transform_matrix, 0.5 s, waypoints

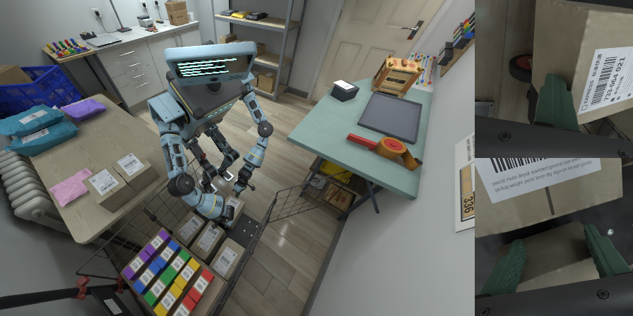R 472 -308 391, -25 -12 -96, -94 -20 27, 65. L 422 -118 399, 4 -45 -89, 10 -89 45, 0. Base. Camera 818 -483 1490, -46 44 -77, 71 71 -2
right matrix: 0.225 -0.941 -0.251 0.472 -0.972 -0.199 -0.124 -0.308 0.067 0.272 -0.960 0.391; gripper: 0.065
left matrix: 0.994 0.105 0.044 0.422 0.113 -0.887 -0.448 -0.118 -0.008 0.450 -0.893 0.399; gripper: 0.000
base: 0.000 0.000 0.000

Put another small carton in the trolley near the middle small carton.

right matrix: 0.221 -0.942 -0.252 0.470 -0.974 -0.200 -0.107 -0.296 0.051 0.269 -0.962 0.385
left matrix: 0.995 0.093 0.047 0.422 0.104 -0.869 -0.483 -0.133 -0.004 0.486 -0.874 0.400
base: 0.000 0.000 0.001
